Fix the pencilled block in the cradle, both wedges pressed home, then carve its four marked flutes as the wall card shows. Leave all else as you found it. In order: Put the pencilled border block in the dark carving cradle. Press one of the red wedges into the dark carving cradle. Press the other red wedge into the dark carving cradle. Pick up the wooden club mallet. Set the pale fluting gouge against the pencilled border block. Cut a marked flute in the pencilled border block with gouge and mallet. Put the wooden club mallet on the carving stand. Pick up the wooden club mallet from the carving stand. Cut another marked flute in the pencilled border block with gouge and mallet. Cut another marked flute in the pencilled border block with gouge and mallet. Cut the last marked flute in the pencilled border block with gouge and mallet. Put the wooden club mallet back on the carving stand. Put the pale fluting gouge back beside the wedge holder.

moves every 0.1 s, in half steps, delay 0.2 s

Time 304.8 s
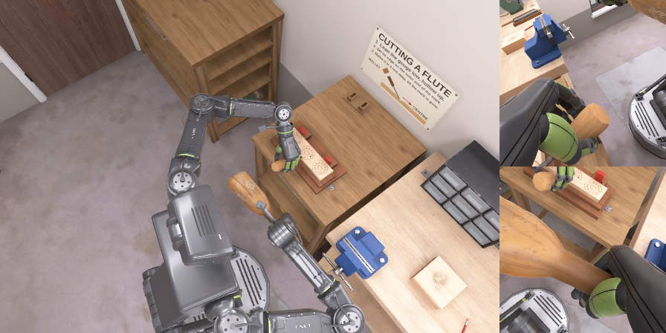C565 R510813335459591497568532566000t513550618i520540621m505535617r489544618l473546608e559778260 L521828402475595481447503585032t514478624i520430626m504432626r487436622l473437609e449775434

L499506498
hold
hold
hold
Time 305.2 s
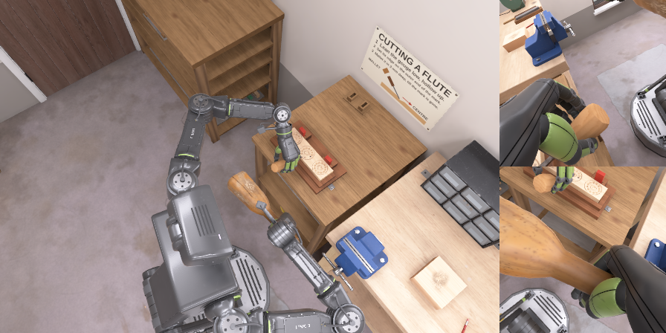C565 R510813335459591497568532566000t513550618i520540621m505535617r489544618l473546608e559778260 L521829402476595481445503584032t514478624i520430626m504432626r487436622l473437609e448775434

R555524530500522496500
R608556565493544488500e493506533
R631572584490558485500
R606560575494550485500
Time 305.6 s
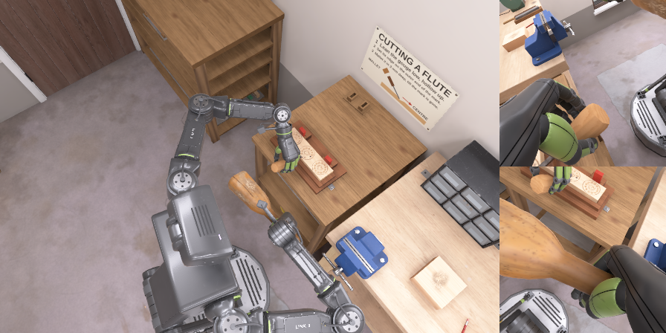C565 R514815338461592498572532562000t513550618i520540621m505535617r489544618l473546608e559779261 L520829402476595482445503584032t514478624i520430626m504432626r487436622l473437609e448775434

R509500504504506500500
R419434426514468513500t508532481i498482488e509484445 Lt511460486i500519493
R367404388518448520500
R396430417515460515500i497480487 Lt507460486i500520493r501506498
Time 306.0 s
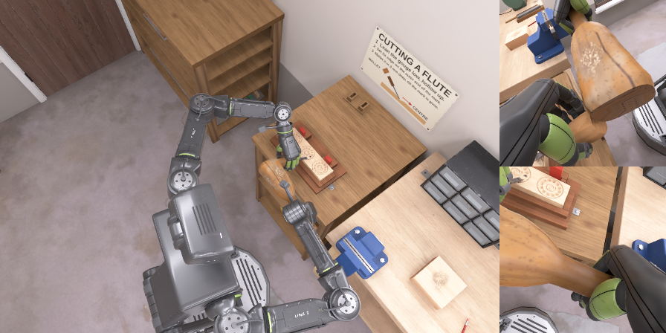C565 R531826350467595500585529544000t513549618i520538620m505534617r489544618l473549609e557781267 L522830404476595481445503584032t506481624i520434625m504433625r486434623l473437609e448775434

R456466465508484507500
R495490498503498505500 Lt503460486i500522493
L504502503
hold
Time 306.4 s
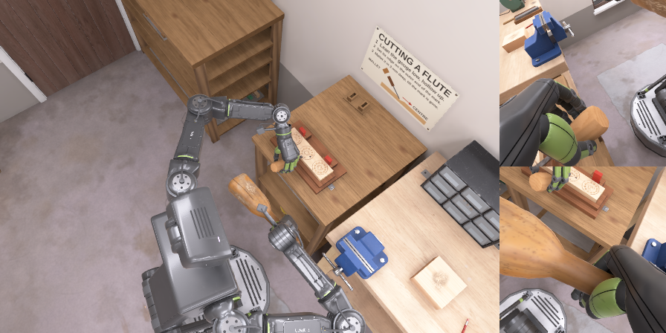C565 R511813333461592497568531566000t513550618i520539621m505535617r489544618l473546608e559777258 L520829402476595482445503584033t511480624i520433625m505433625r487436622l473437609e448776434

hold
Lt503461486
hold
R498494496
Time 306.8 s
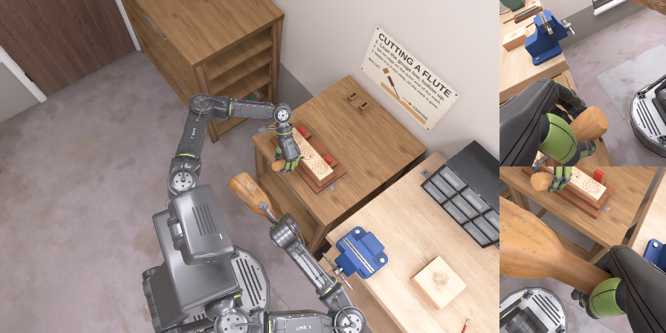C565 R512813334460591496568533566000t513550618i520539621m505535617r489544618l473546608e559777258 L521830402476595481445503584033t510480624i521433625m505433625r487435622l473437609e448776434

R498494496 L497496499
hold
L498496496
Lt504461487
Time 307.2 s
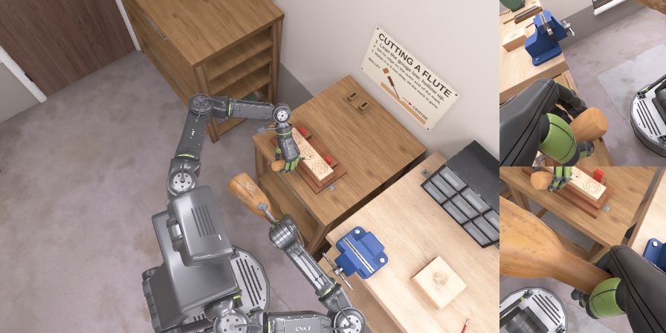C565 R511813334460591496568533566000t513551618i520539621m505535617r489544618l473546608e559777258 L520829402476595481445503584032t508480624i521433625m505433625r487434623l473437609e448776434

hold
R502490499505500504500 L501492497501498502500
R507486505501502506500 L502484499498496505500
R512482509500502509500 L503478501498494508500
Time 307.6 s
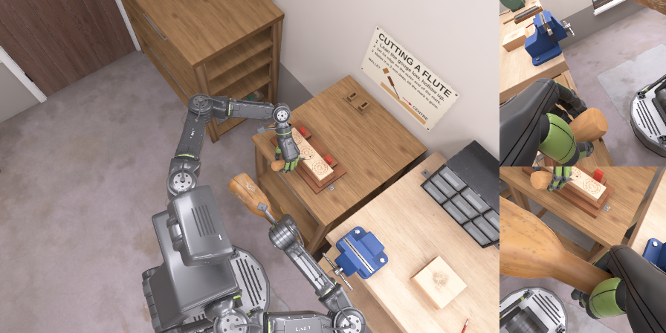C565 R511813334460591496568532566000t513551618i520539621m505535617r489544618l473546608e559777258 L520829402476595481445503584032t506480624i521434625m505433625r487434623l473437609e448776434

R513480511500502509500 L505480502497494511500
R511480512500504509500 L504484500497494511500
R511480512499504507500 L504486500497494511500
R513480511499502507500 L503486501497492511500
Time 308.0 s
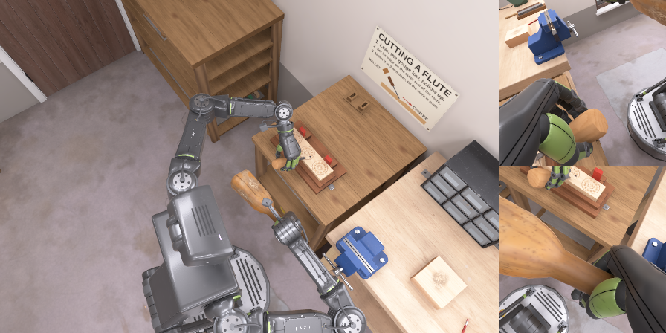C565 R514810336457590494567537564000t513551618i520539621m505535617r489544618l473546608e559776259 L521826403471593479442501582032t505480624i521434625m505433625r487434623l473437609e449775434

R512480509499502507500 L503486501497492511500
R512480509502504508500 L502490499498494508500
R513480511502504508500 L502498499
R509484509501502506500 L501504497
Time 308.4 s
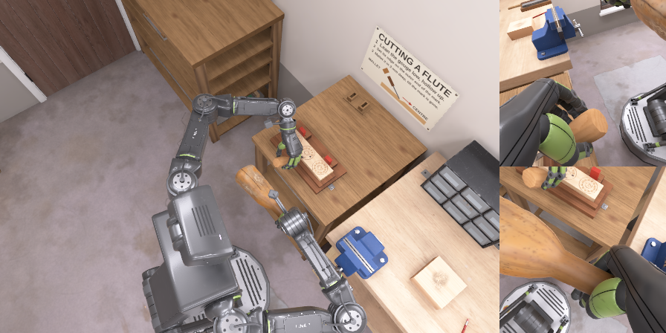C565 R516807339453588492567542561000t513551618i520539621m505535617r489544618l473546608e559774262 L522824403465590475438498578032t505480623i521434625m505433625r487434623l473437609e452775433

R504490503
hold
L498496496500500500500
hold
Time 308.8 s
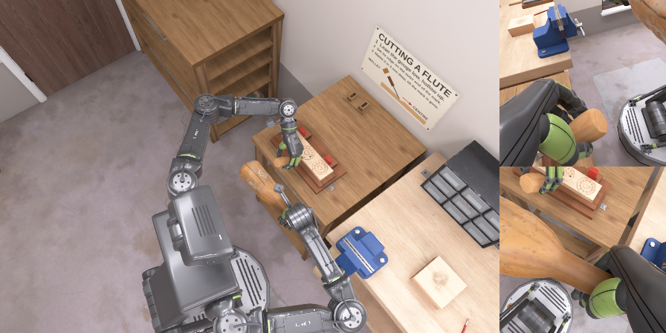C565 R518805341451587491567545559000t513551618i520539621m505535617r489544618l473546608e559773263 L522824404464589474437497578032t505480623i521434625m505433625r487434623l473437609e453775433

hold
hold
R502496499 L499498498
hold
hold
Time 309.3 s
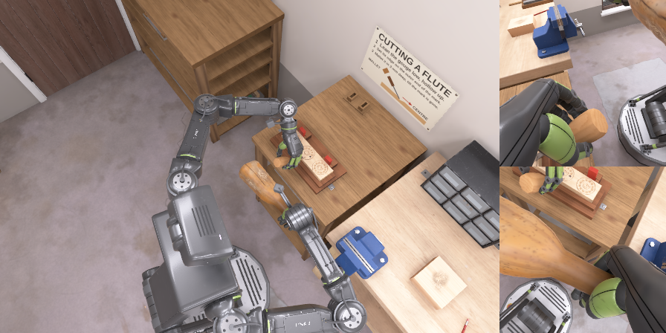C565 R518805341451587491567545559000t513551618i520539621m505535617r489544618l473546608e559773263 L522824403463589473437497578032t505480623i521434625m505433625r487434623l473437609e453775433

hold
L498492496502498499500
L500488496503494501500
L500490496504492503500
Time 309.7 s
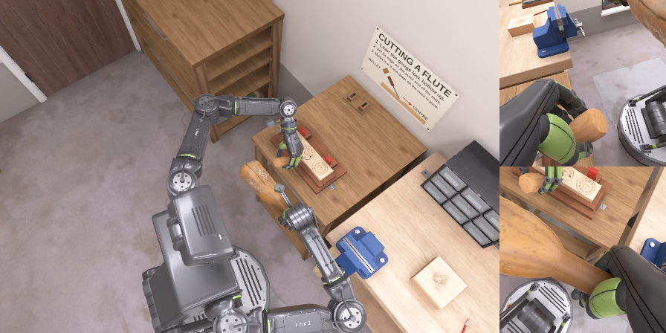C565 R519806341451587491567545559000t513551618i520539621m505535617r489544618l473546608e559773263 L522824404463589473437497578032t505480623i521434625m505433625r487434623l473437609e453775433

L500496496504494503500
L500502496e502496499
L498504496500498500500e504494500
L498504496e504498500
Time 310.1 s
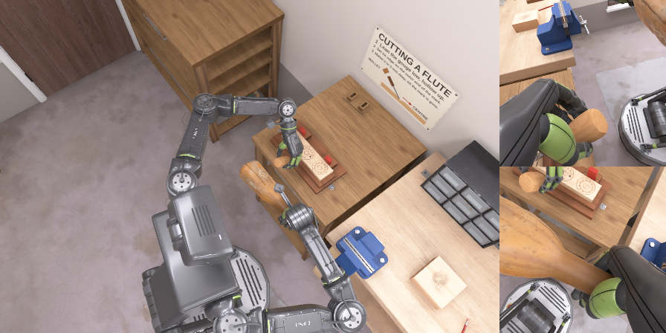C565 R518806341451587491567545559000t513551618i520539621m505535617r489544618l473546608e559773263 L523824403463589474434495575032t505480623i521434625m505433625r487434623l473437609e452774433

L498500496
hold
hold
L501498497
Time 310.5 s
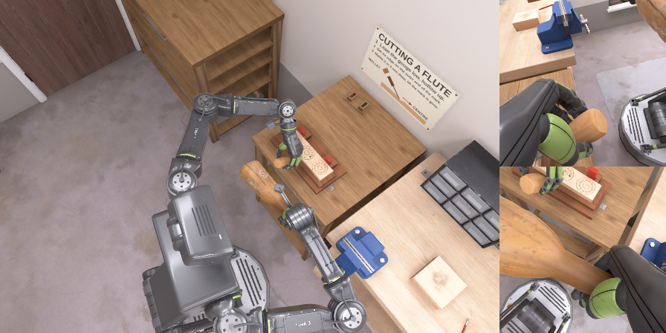C565 R519806341451587491567545559000t513551618i520539621m505535617r489544618l473546608e559773263 L523825403463589473433495574032t505480623i521434625m505433625r487434623l473437609e452774433

L502500499
L503502501
L503502501
hold
hold
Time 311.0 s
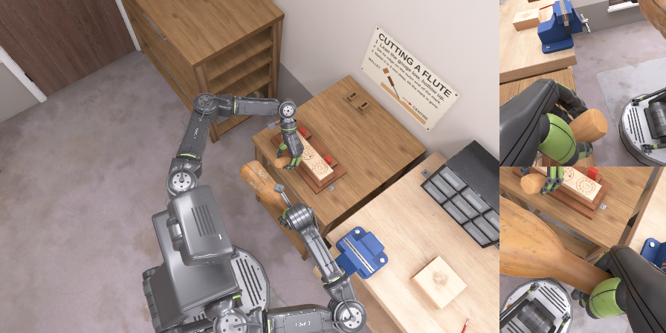C565 R519806341451587491567545559000t513551618i520539621m505535617r489544618l473546608e559773263 L523825404464589473433495574032t505480623i521434625m505433625r487434623l473437609e453774433

hold
R494504494506500499500 L493496492503500496500
R491512491509500495500 L489496488506500494500
R487516489511500494500 L486500487507500492500
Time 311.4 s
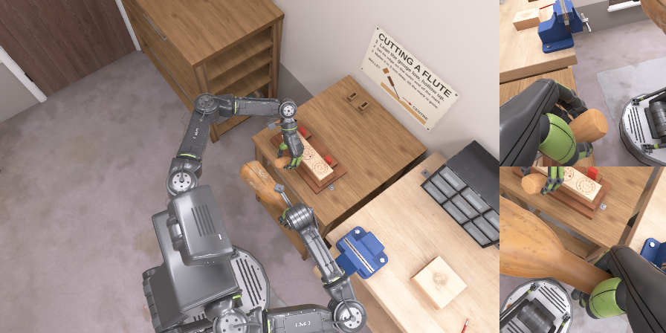C565 R518806341451587491568544559000t513551618i520539621m505535617r489544618l473546608e559773263 L523826404464589473433495574032t505480623i521434625m505433625r487434623l473437609e453774433

R487516489512500496500 L487504489507500492500
R487518489509500495500 L487508489505500493500
R487516489509500495500 L490508490505500493500
R487516489511500494500 L493508492
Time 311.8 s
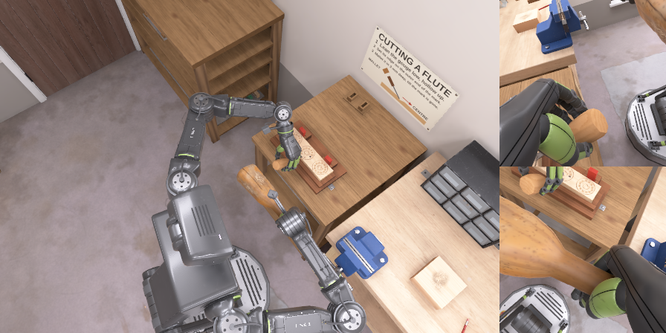C565 R516811339456590494570538560000t513551618i520539621m505535617r489544618l473546608e559775262 L521827402469592478433495574032t505480623i521434625m505433625r487434623l473437609e448774434

R488514491511500494500 L495506496
R492508493 L498504496502500499500
hold
hold
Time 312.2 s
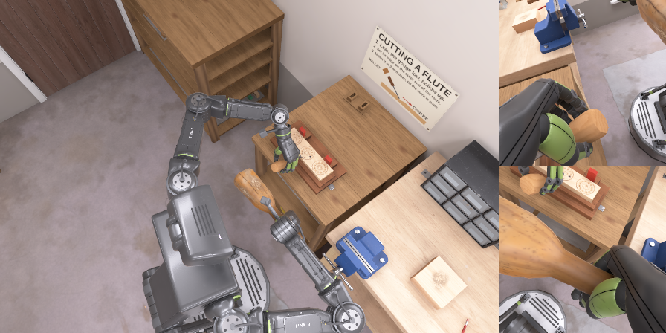C565 R514815338461592497572532562000t513551618i520539621m505535617r489544618l473546608e559777261 L520829401472594479433496574032t505480623i521434625m505433625r487434623l473437609e446774434

hold
R545520524501520497500
R588548550497538490500
R607560567495548487500e488512550
R584546559496540488500e489502551
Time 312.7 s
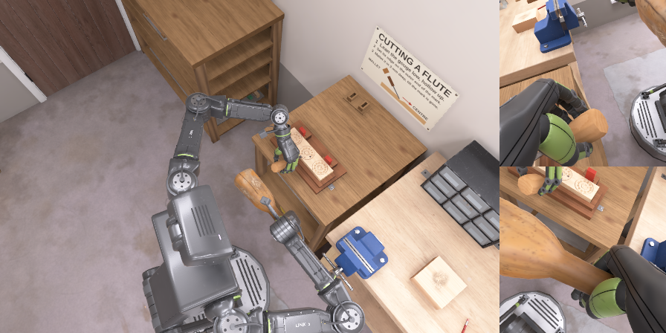C565 R517817340463593499575531558000t513551618i520539621m505535617r489544618l473546608e559778262 L520829401472594480433496574032t505480623i521434625m505433625r487434623l473437609e446774434

R495490496507500501500 L495496496
R410432421515464515500t507531482i498482489 Lt516461488i500516494r502510497
R387422404514456517500i497481488 Lt517461488l500502500
R431452444510474510500
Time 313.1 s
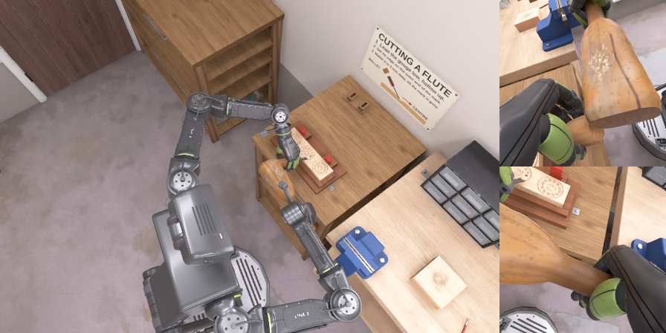C565 R530825349468595501585528544000t513550618i520539621m505535617r489544618l473548609e558779267 L521830402472594479433496574030t497480622i521437625m505433625r487431623l473436609e446774434

R483482484i497476484
Rl500501500 Li498519492r500507498l500499500
R502496504
Ri497476484l501500500
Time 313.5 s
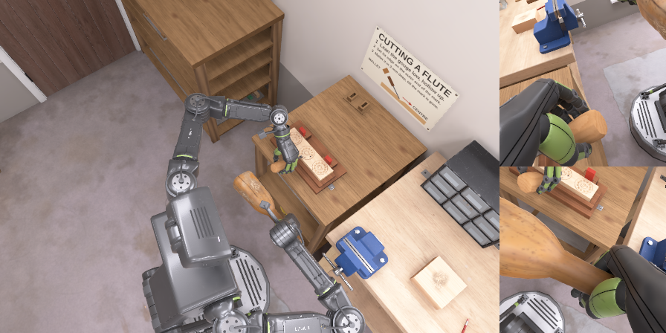C565 R514815336462593498572531562000t513550618i521542623m505535617r489544618l473546608e559778259 L520829400472594480433496574032t504481623i522435625m505433625r488433623l473438609e446774434

hold
hold
Ri497477485 Lt512460487l500501500
R498494496 L498496496
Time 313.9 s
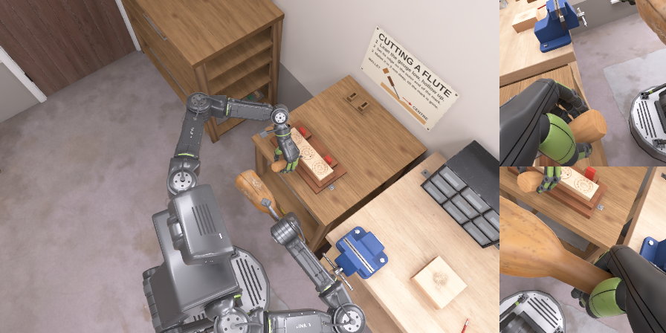C565 R515816337462592497572532561000t513551618i520542622m505535617r489544618l473547608e559777260 L520829401472594480433496574032t504481623i522435625m505433625r487433623l473437609e446774434

hold
hold
hold
L499492494
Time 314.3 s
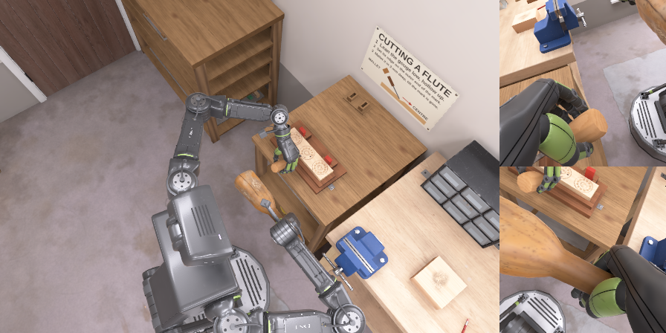C565 R515815336462592497572532561000t513551618i520542622m505535617r489544618l473547608e559777259 L520829401472594480433496574032t506481624i522434625m505433625r487434622l473438609e446774434

L501490493
Rt507529482l499500500 L501494493
L499500494
Ri497476484 L498502496
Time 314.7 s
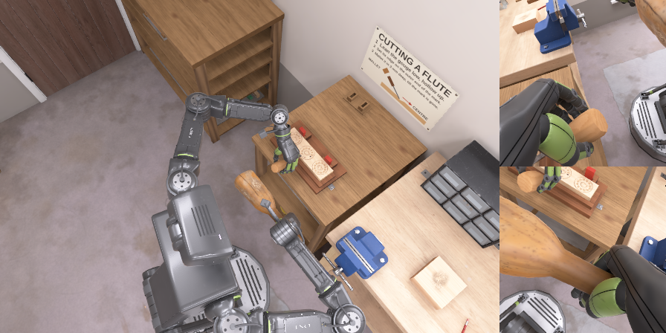C565 R515815336462592497572532561000t513551618i520542622m505535617r489544618l473547608e559777259 L520828400472594480433496574032t506481624i522434625m505433625r487434622l473438609e446774434

hold
hold
hold
hold
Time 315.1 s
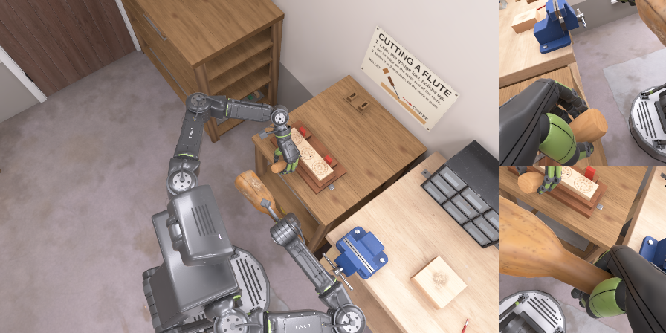C565 R515815336462592497572532561000t513551618i520542622m505535617r489544618l472547608e559777259 L520829400472594480433496574032t506481624i522434625m505433625r487434622l473438609e446774434

Rl502500500
L501498497
hold
L499498498
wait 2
R550522530502512495500 Lt508460486i498521492l500499500
R601550561498528488500
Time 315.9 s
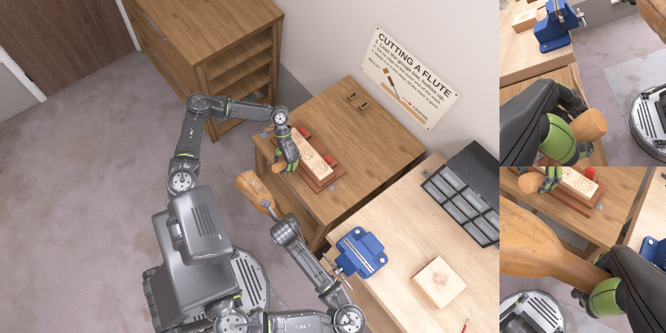C565 R515815336462592497572532561000t513551618i520542622m505535617r489544618l473547608e559777259 L520829400472594480433496574032t506481624i522434625m505433625r487434622l473438609e446774434

R618562575497540486500e491512546
R589548564499536489500e488506554
R497492495507500501500
R412434416515464515500t507530483i497479486l501497499 Lt518460488i499517494l500501500
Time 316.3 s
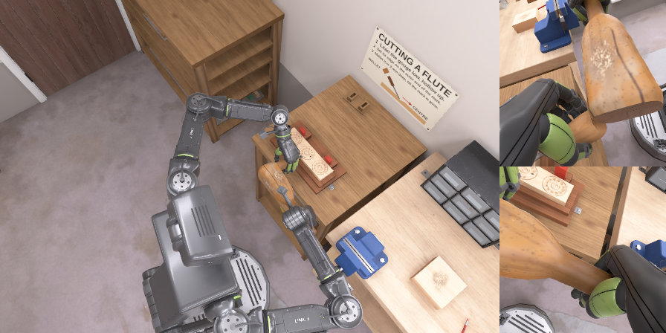C565 R533826349469595499584528546000t513550618i520540621m505535617r489544618l473548609e558779265 L521830401472594480433496574031t501481623i521436624m504433625r487432623l473437609e446774434

R390422398514456517500t507529483l500497499
R431452439510474510500l500499500
R482484483503494505500 Lt509460486i500521492r500505498
Rl501501500 Lt506460486l500499500
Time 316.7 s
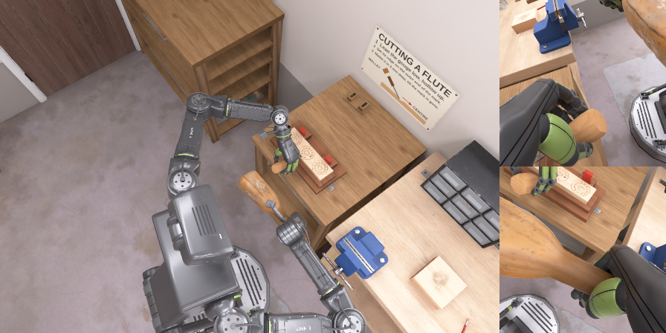C565 R518817336464593498570529565000t513551618i520541622m505535617r489544618l473546608e559778257 L520829400472594480433496574033t506481624i520434625m504433625r487434622l473438609e446774434

hold
hold
Lt507461487i498520493r501506498l500501500
hold
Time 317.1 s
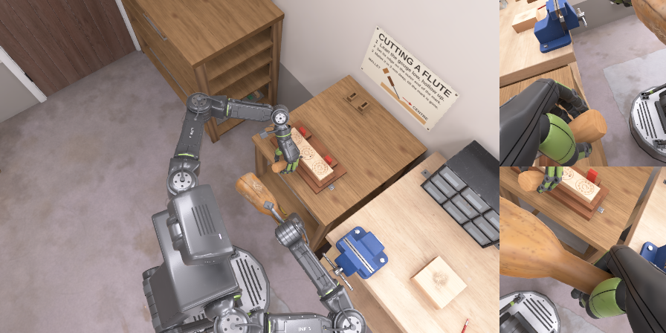C565 R518817336463593496569530565000t513551618i520541622m505535617r489544618l473547608e559778256 L521830401472594479433496574032t504480623i522434625m505433625r487433622l473437609e446774434

hold
L498496496t508462487r501506498l499499500
L498496496
hold
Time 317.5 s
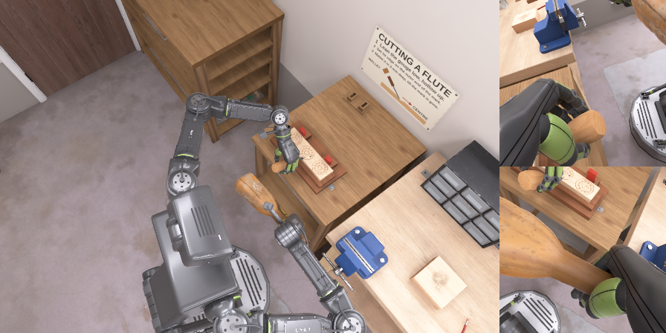C565 R518816336463593496569530565000t513551618i520541622m505535617r489544618l473547608e559778256 L520829400472594480433496574031t501480623i522435625m505432625r487432622l473438609e446774434

Lt509463488m500511496
Rt506528484i497477484
hold
L497490499501496502500
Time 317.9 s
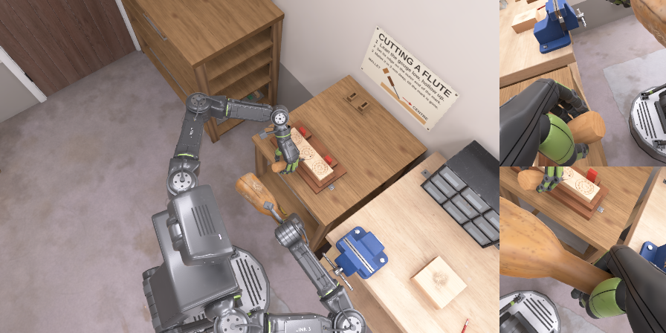C565 R518817336463593496569530565000t513551618i520541622m505535617r489544618l473547608e559778256 L520829400472594480433496574031t499479622i522435625m505432626r488431622l472437609e446774434

L496486500502490504500
L496488500502488504500
L495494498502490504500
L496500497
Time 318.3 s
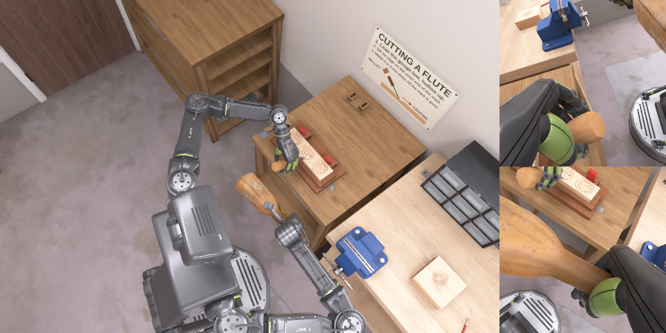C565 R518817336463593496569530565000t513551618i520540621m505535617r489544618l473547608e559778256 L520828400471593479430494571031t499479622i522436625m505432626r488430622l472437609e445774434

L497504499t509463488r501507498
L499504498
hold
hold
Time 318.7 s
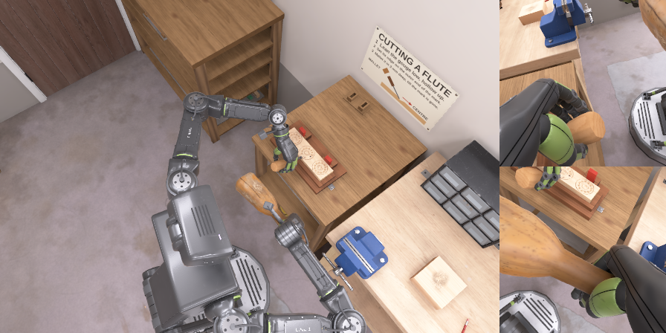C565 R518817336463593496569530565000t513551618i520540621m505535617r489544618l473547608e559778256 L519828401470593478427493568030t498479622i522436625m505432626r488430622l472437609e444774434

Ll501501500
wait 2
L499496498
L500498500
hold
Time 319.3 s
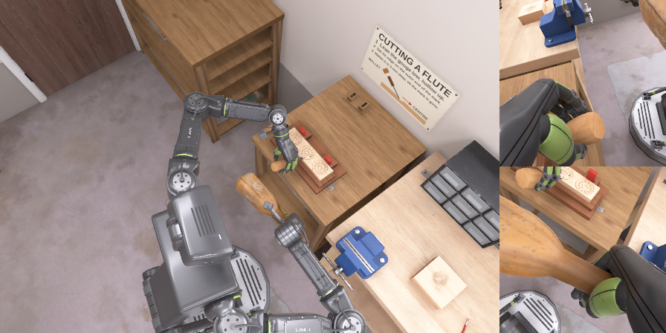C565 R518817336463593496569530565000t513551618i520540621m505535617r489544618l473547608e559778256 L519829401470593479427493568030t497479622i522436625m505432626r488430622l473437609e444774434

hold
hold
L498492496501496502500
L499488494503492501500
L499490494503492501500t512463489r500507498
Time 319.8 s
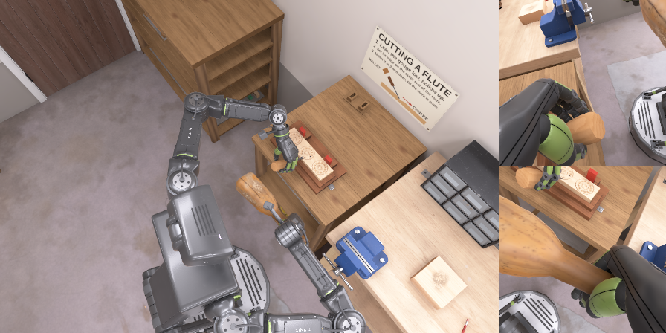C565 R518817336463593496569530565000t513551618i520540621m505535617r489544618l473547608e559778256 L519829401470593479427493568030t497479622i522436625m505432626r488430622l473437609e444774434

L499496494503492501500
L498502496503494501500
L498504496
L498502496
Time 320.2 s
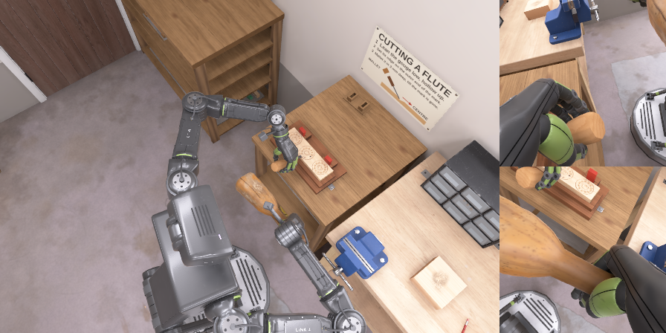C565 R518817336463593496569530565000t513551618i520540621m505535617r489544618l473547608e559778256 L519828400471593478423491564030t498479622i522436625m505432625r488430622l473437609e443773434

hold
hold
L500498496
L502498495
L502496495
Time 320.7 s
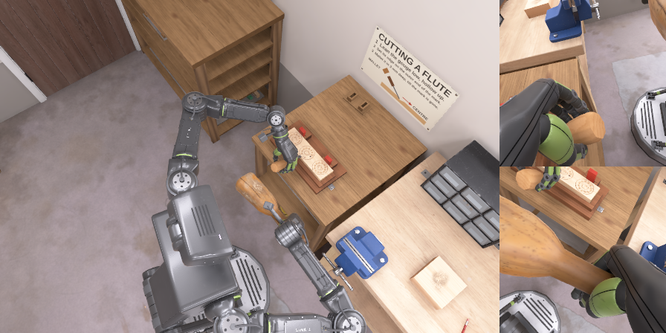C565 R518817336463593496569530565000t513551618i520540621m505535617r489544618l473547608e559778256 L519829400471593479423490563030t498479622i522436625m505432625r488430622l473437609e443773434

L500496496
hold
hold
R534516529501522497500
R570540562496544493500
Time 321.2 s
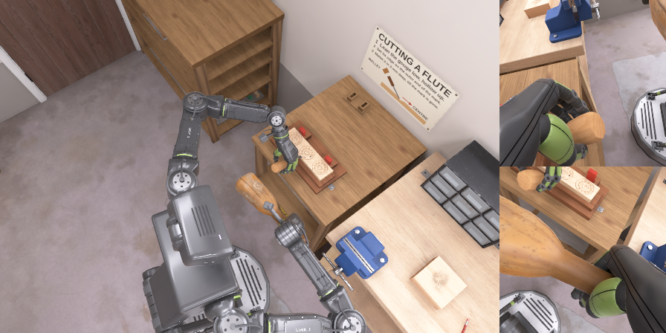C565 R518817336463593496569530565000t513551618i520540621m505535617r489544618l473547608e559778256 L520829400471593479423490563030t498479622i522436625m505432625r488430622l473437609e443773434

R594554577494552489500
R580546564497540490500e488504559
R493490492505500502500e499490498
R411430419515466515500t507529484i497481488l501496499 Lt524461489i499514494
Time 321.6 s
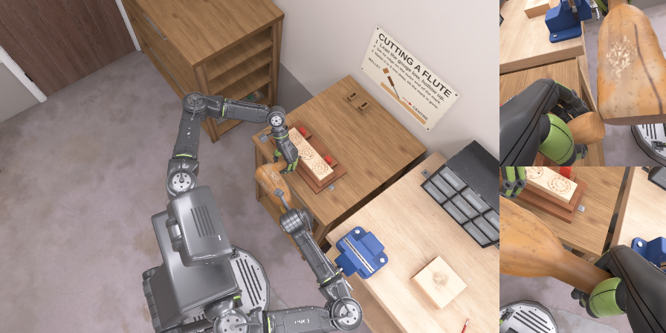C565 R530824347468595499584529545000t513551618i520540621m505535617r489544618l473547608e558780266 L520829400471593479423490563030t497479622i521437625m505432625r488430622l473437609e443773434

R391422402514458517500t507528484i497480487
R434454445510474510500t507528483i497479485 Lt519461488i499516494r500506498l500501500
R483484484t507527484i497478485 Lt512461487i498520493r500504499
R499494503502500504500i497479486 Lt508461487i498522492r500503499
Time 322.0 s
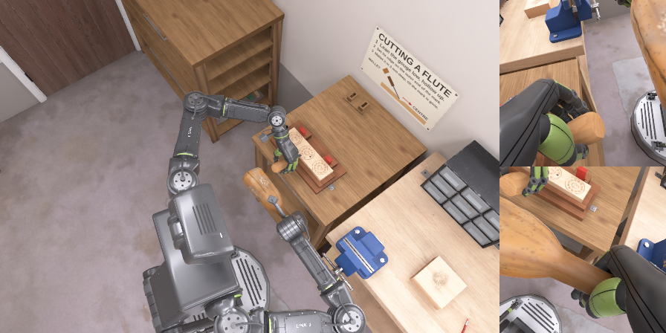C565 R519817338463593498573531561000t513551618i520540621m505535617r489544618l473546608e559778258 L520829399471593479423490563031t501480623i522435625m505433625r488431622l473437609e443773434

hold
Lt508462488r501504499
R499494494
Lt509463488
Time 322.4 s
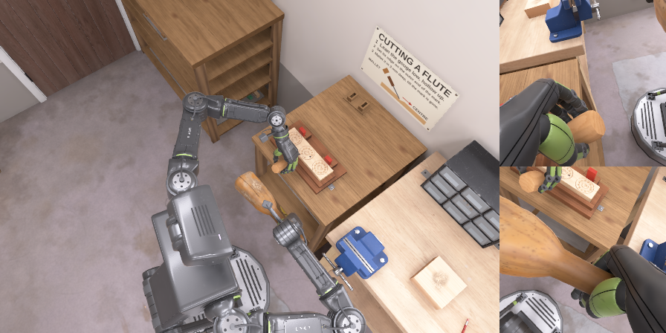C565 R516816336462592496570531564000t513551618i520540621m505535617r489544618l473546608e559777258 L520829400470593478423490563031t500479622i521435625m505432626r487431622l472437609e443773434

hold
L498496496t510464489i499519493
hold
Lt510464489l502502499
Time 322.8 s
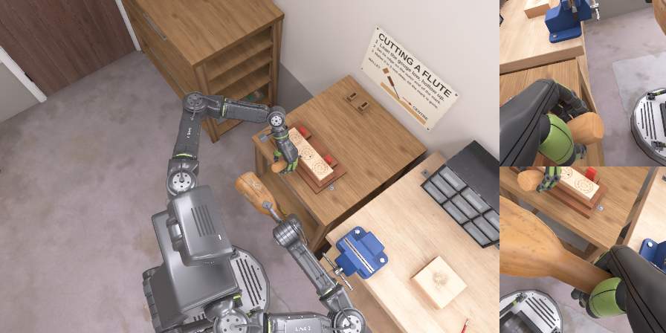C565 R516816335462593496571531563000t513551618i520540621m505535617r489544618l473546608e559777257 L520829400471593479423490563030t496479621i521436625m505432626r488429622l472436610e443773434

hold
hold
L496496497t510465490
L495496498
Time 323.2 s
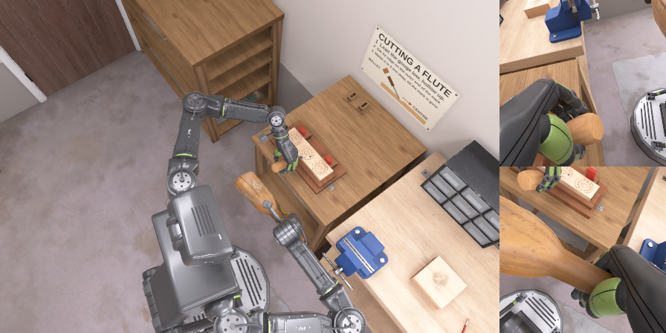C565 R516816336462592496571531563000t513551618i520540621m505535617r489544618l473546608e559777257 L520829400470593479423490563029t494479621i521437625m505432626r488429622l473436609e443773434

hold
hold
hold
hold
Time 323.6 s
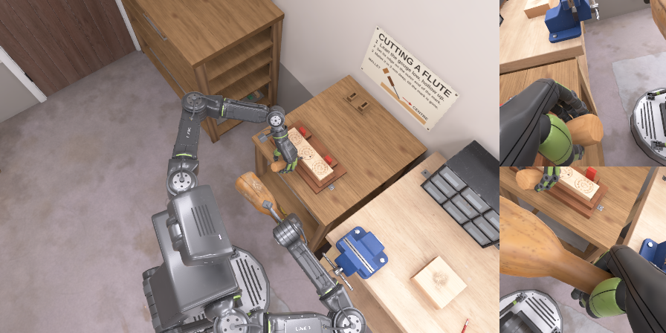C565 R516816336462593496571531563000t513551618i520540621m505535617r489544618l473546608e559777257 L519829400471593479423490563029t493479621i521438625m505433626r488429622l473435609e442773434

Lt510465490l501502500
L499498498
hold
L499498498
hold
